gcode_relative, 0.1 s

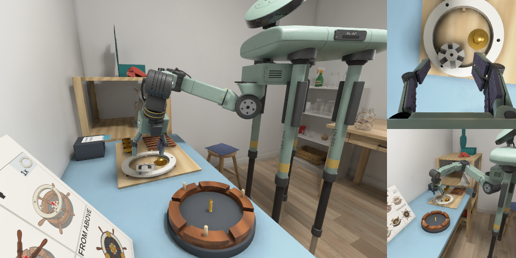R 659 180 902, 22 -32 -92, -92 -37 -9, 78. Base. Camera 577 770 1144, -13 -95 -28, -99 13 0

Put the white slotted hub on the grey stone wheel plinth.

G91 G1 X1.1 Y-1.9 Z-5.6 A0.2 B-0.1 C-0.4 S78.3
